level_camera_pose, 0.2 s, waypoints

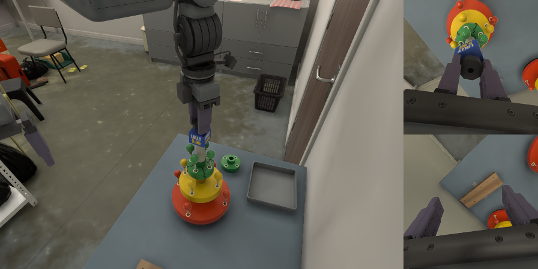R -307 280 227, 0 100 0, 79 0 61, 94. L -7 340 420, 0 100 0, 48 0 -88, 33. Base. Camera 1429, 0 67 75, 100 1 0
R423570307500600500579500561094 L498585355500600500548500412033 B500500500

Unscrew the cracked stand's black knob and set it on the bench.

L498585355500600500581500442026
